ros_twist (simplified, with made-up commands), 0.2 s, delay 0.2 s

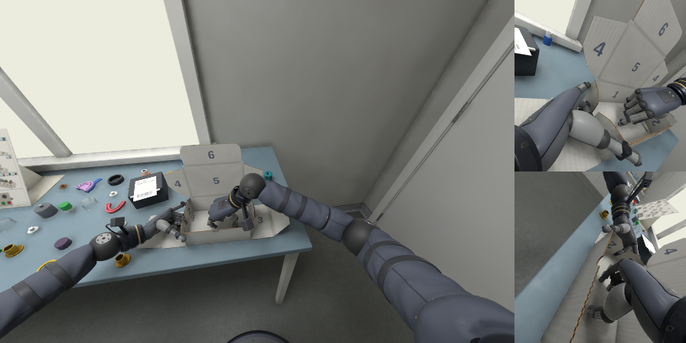R 478 73 17, 12 0 -99, 3 100 0, 33, tips 15 12 124, 15 78 125, 7 44 75, -10 40 66, -22 39 59. L 485 184 35, -8 -92 -38, -100 8 1, 96, tips 48 27 113, 21 -139 102, 6 -45 75, -10 -40 66, -17 -42 96. Base. Camera 129 -10 551, 76 -8 -65, -10 -99 0

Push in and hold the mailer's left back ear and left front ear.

right_twist: {linear: {x: -0.004, y: 0.004, z: 0.026}, angular: {x: 0.06, y: -0.02, z: -0.01}}
right_gripper: {position: 0.053}
right_thumb: {thumb_x: 0.000, thumb_y: -0.068, thumb_z: 0.000}
right_index: {index_x: 0.005, index_y: 0.077, index_z: -0.010}
right_middle: {middle_x: 0.000, middle_y: 0.000, middle_z: 0.000}
right_ring: {ring_x: 0.000, ring_y: 0.000, ring_z: 0.000}
right_little: {little_x: 0.000, little_y: 0.000, little_z: 0.000}
left_twist: {linear: {x: 0.000, y: 0.000, z: 0.000}, angular: {x: 0.00, y: 0.00, z: 0.00}}
left_gripper: {position: 0.096}
left_thumb: {thumb_x: 0.000, thumb_y: 0.000, thumb_z: 0.000}
left_index: {index_x: 0.000, index_y: 0.000, index_z: 0.000}
left_middle: {middle_x: 0.000, middle_y: 0.000, middle_z: 0.000}
left_ring: {ring_x: 0.000, ring_y: 0.000, ring_z: 0.000}
left_little: {little_x: 0.000, little_y: 0.000, little_z: 0.000}
cmd_vel: {linear: {x: 0.000, y: 0.000}, angular: {z: 0.00}}
